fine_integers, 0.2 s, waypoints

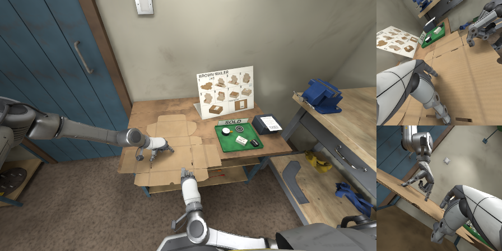R 424 -43 8, 75 0 -66, 66 0 75, 26, tips 15 21 122, 17 80 123, 7 47 80, -11 44 71. L 561 58 14, 1 0 -100, -35 94 -1, 73, tips 9 10 133, 17 -113 134, 7 -47 80, -11 -44 72. Base. Head -9 46. Camera 130 -13 672, 69 -12 -72, -16 -99 0
42416,-4304,809,17166,17258,7714,2611,1486,2118,12218,1693,8006,12318,686,4692,7997,-1114,4392,7128,56065,5752,1356,-5495,30856,-83,7347,880,995,13265,1665,-11251,13411,674,-4692,8035,-1082,-4387,7163,0,0,0,-1653,7987

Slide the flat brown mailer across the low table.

43266,-4418,2815,17305,17377,7605,2582,1470,2064,12192,1655,8030,12292,680,4692,7980,-1112,4393,7137,55881,5885,283,-5378,30941,-19,7315,880,895,13265,1865,-11251,13411,675,-4693,8045,-1080,-4387,7173,-6,6,5,-1653,7987
